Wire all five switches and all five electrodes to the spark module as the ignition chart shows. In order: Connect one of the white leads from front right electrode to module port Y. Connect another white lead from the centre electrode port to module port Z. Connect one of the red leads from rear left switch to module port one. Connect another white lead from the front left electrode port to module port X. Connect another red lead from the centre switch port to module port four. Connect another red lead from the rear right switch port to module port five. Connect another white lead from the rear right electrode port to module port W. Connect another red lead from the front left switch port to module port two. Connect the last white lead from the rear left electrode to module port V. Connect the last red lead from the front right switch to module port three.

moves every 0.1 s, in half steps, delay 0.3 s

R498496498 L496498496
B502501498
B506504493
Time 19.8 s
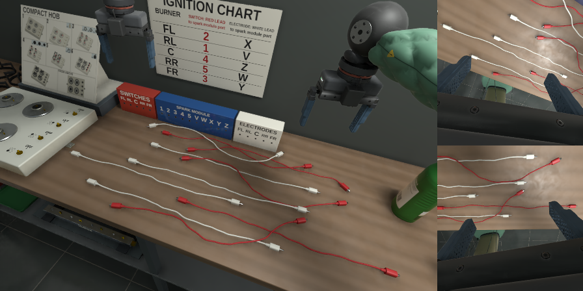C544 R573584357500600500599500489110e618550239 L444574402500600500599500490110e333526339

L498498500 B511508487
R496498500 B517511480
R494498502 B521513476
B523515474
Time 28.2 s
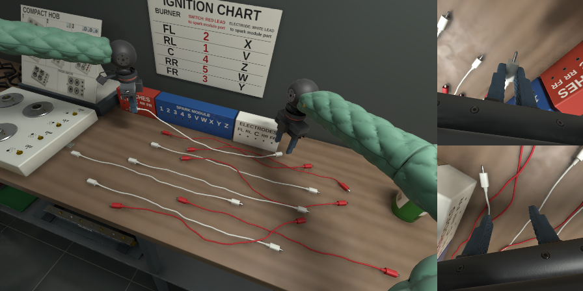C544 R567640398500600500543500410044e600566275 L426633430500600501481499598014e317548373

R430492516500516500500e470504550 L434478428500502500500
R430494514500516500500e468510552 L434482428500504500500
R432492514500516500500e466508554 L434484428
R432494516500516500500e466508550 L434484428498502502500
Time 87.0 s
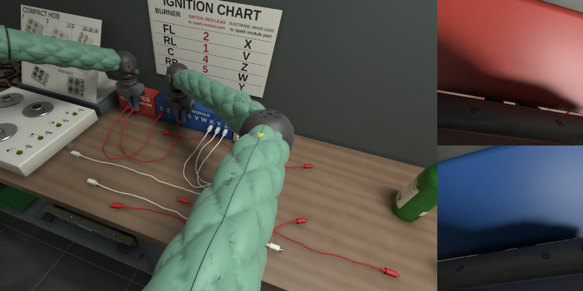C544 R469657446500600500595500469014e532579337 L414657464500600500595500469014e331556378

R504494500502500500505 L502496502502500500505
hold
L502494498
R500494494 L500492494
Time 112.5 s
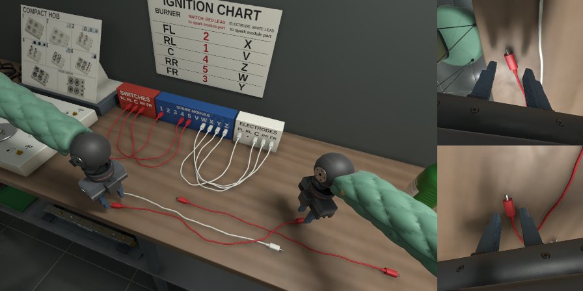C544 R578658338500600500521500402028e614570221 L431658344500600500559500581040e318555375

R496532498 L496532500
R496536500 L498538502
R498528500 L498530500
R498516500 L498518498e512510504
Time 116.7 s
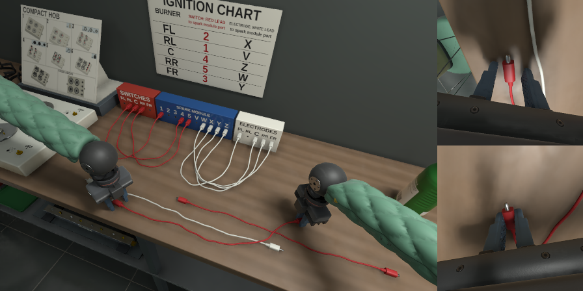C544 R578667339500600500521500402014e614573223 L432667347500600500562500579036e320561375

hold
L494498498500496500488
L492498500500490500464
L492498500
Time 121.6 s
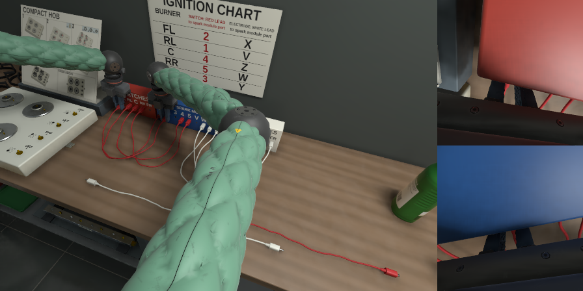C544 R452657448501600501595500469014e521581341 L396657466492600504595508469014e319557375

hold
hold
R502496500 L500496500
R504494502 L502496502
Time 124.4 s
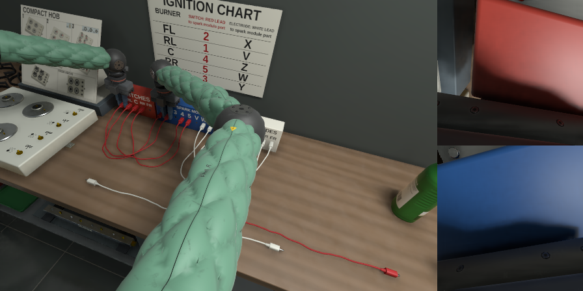C544 R454657452500600501595500469019e518580342 L398657470492600504595509469019e324557376

R528446456500514500509 L500446464500486500509
R552460426500522500500 L502458442500476498500e488486496
R570480402500530500500 L506480422500470498500e480492492
R582498390500536502500 L506496414500464498500e478502492
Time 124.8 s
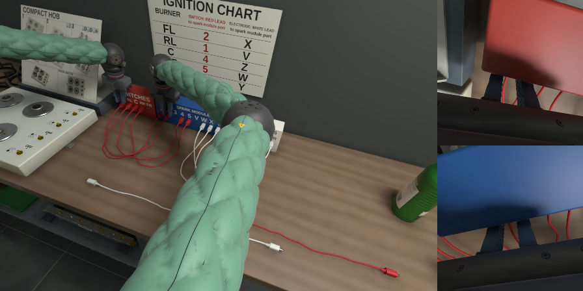C544 R456648447501600501593500464023e527575339 L398648466492600503596509474019e319552375

R582506388498538502500 L504506414498464498500e482508494
R584512386498538500500 L502510412498462498500e482510494
R580512390498538500500 L504508416498464498500e484510494
R584512386498538500500 L504510414498464498500e486506494
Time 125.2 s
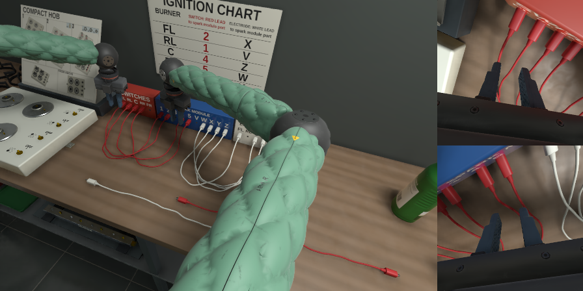C544 R473646424501600502581500442028e554574326 L399647448493600502600507499028e309549371

R582510388498536502500 L504508414500464498500e486506494
R584510386498538502500 L504508412500462498500e486508494
R584510384498538500500 L504508412500462498500e486510494
R584512384498538500500 L506508412500464498500e486512494
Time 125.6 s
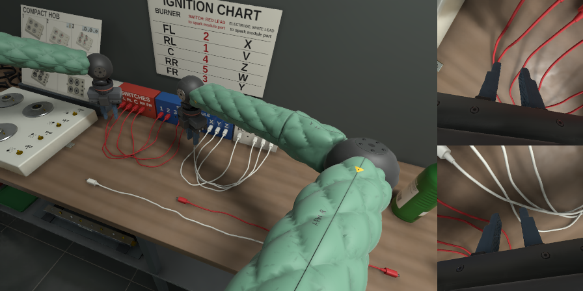C544 R490649401501600501562501422028e576575308 L400649430494600500596505526028e302548367

R582510388498538500500 L506508416500464498500e492508496
R582512390498538500500 L504510416498464498500
R584512388498538500500 L504508414498462498500
R584510386498536502500 L504508414500462498500
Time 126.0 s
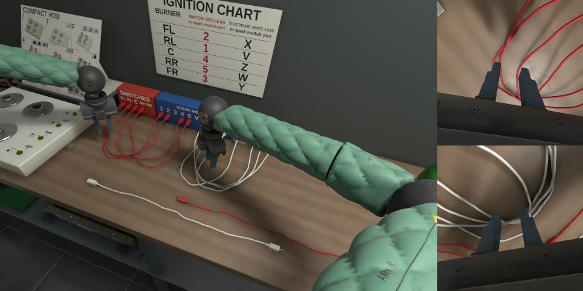C544 R508651377501600501538501407028e594576285 L401652412496600499585504552028e296548364

R582508386498536502500e548496382 L504508414502464498500e494508498
R580508390500536500500e540490382 L502508414502464498500e498506498
R580510390500536500500e535492380 L502508416500464498500e496510500
R578510392498536500500e527492378 L502510418500464498500e498518498
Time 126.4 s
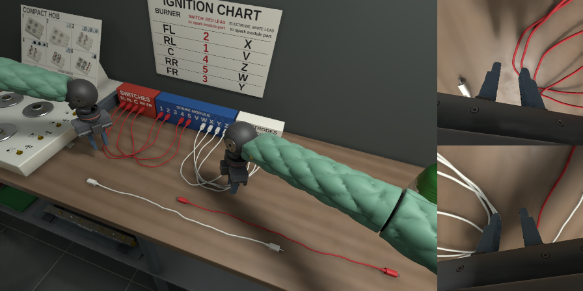C544 R527654352500600500510500401028e607575257 L402654393498600499568502574028e291549361

R576508394498536500500e521488380 L502510420500464498500e500516502
R564506410500530500500 L502508432500470498500
R552506426500526500500 L500508444500476500500
R534504448498518500500 L498504462500482500500
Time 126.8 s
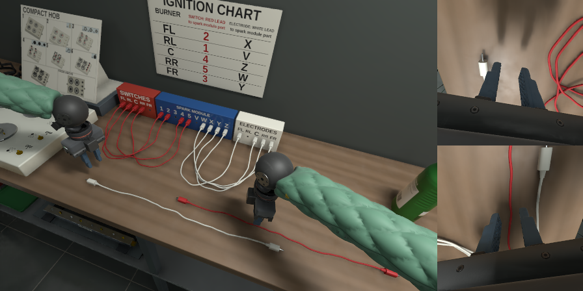C544 R544656329500600500483500401028e614572227 L403656375500600500545500589028e288551359

R520500470498510498500 L498500476500490500500
R508498486
L498500496500498500500
R498496498500500500500
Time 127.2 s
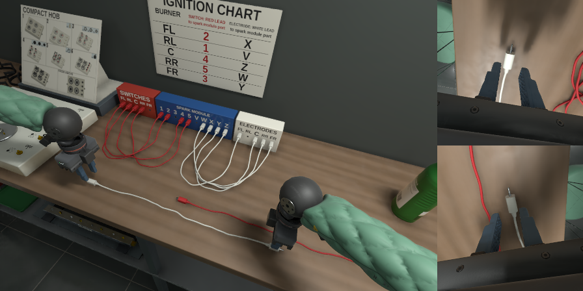C544 R553658317500600500469500405028e615570211 L404657366500600500532500595028e287553359

R498496498
hold
hold
R494498500 L494498498
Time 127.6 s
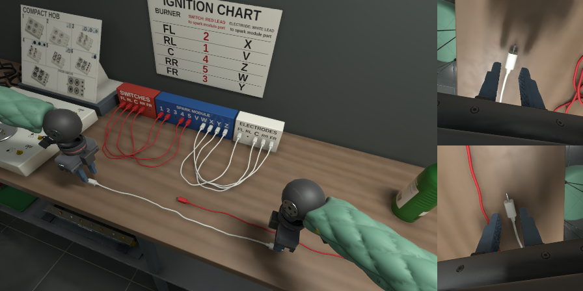C544 R554658317500600500468500405028e615570210 L404658366500600500531500595028e288553359

R492498500 L492500500
hold
hold
hold
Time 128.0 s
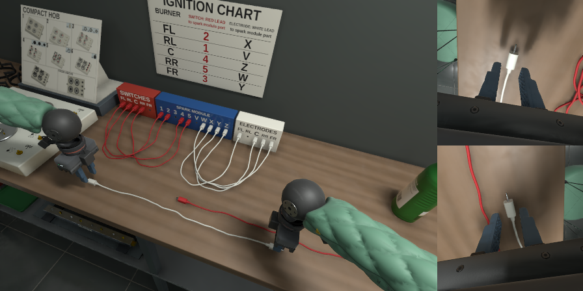C544 R553658317500600500468500405028e615570211 L403658366500600500531500595028e287553359

R498508498 L498508498
R496520500 L498520500e514506510
R496530500 L498532500
R498536500 L498538500
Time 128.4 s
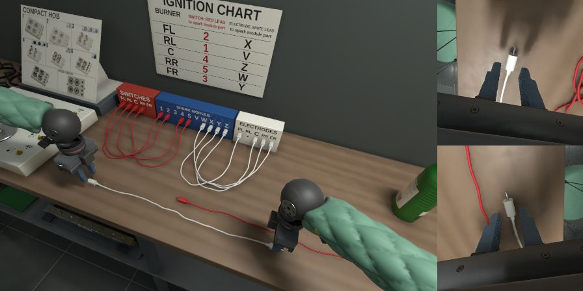C544 R553659317500600500468500405028e615570211 L403658366500600500531500595028e287554359

R498528500 L498530500
R496516498 L498518500e504528504
R496506498 L496506498
L496500496
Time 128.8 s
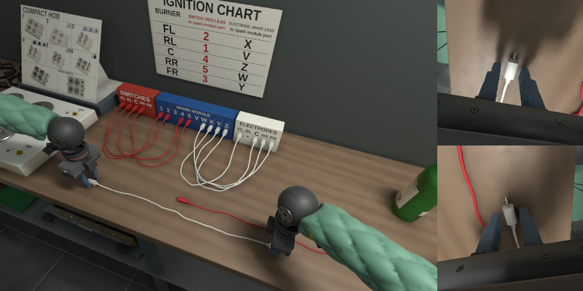C544 R553666317500600500468500405028e614573213 L403666366500600500531500595028e289557360

R498496498
R500496498500500500472 L498498498500500500472
hold
hold
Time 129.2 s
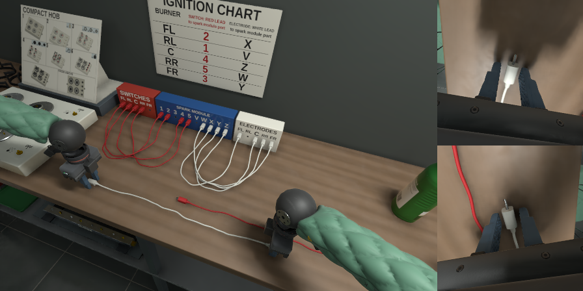C544 R553667317500600500468500405028e614573213 L403667366500600500531500595028e288560360

hold
hold
hold
R496480500 L498482500500502498500
R496458502500498500500 L500460500
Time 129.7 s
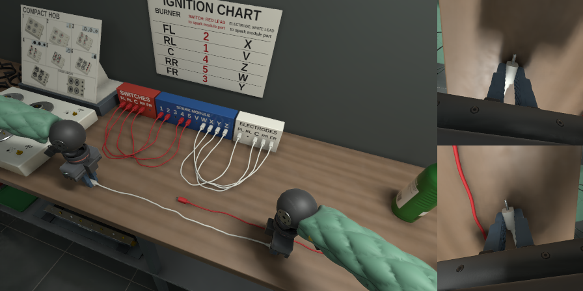C544 R553667317500600500468500405014e614573213 L403667366500600500531500595014e288560360

R496422504500496500500 L502424502500504500500
R496394506500494500500e502476502 L504394506500506500500e500448496
R496376518500486500500e502470514 L512376512500514500500e506438498
R496376532500476500500e502474534 L524376522500524500500e520442506
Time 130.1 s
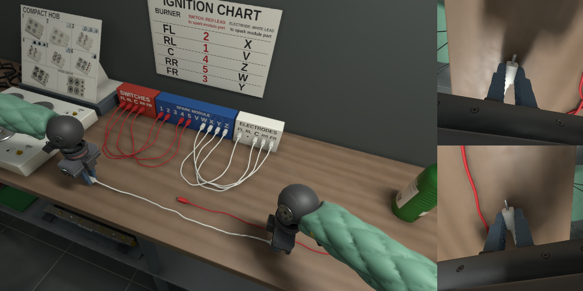C544 R553659318500600500470500405014e614571212 L404659367500600500533500594014e286556358

R492406556500462500500 L540406540500538502500
R490432578500448500500 L556434556500552502500
R488454594498438498500 L568454568500560500500
R486462604500434498500 L576462574500566500500e580480542
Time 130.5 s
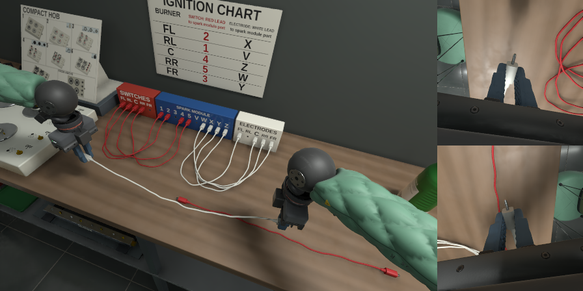C544 R552636323500600500483500401014e615566213 L408636370500600500546500589014e286546358

R480480612502436498500e481500622 L586482578502566500500e598492548
R477498620502440500500e473504628 L596500580502560498500e614510552
R475518622502446500500e465512632 L600520578502554498500e618522550
R473534624502448500500e459518632 L604532580502550498500e628532549
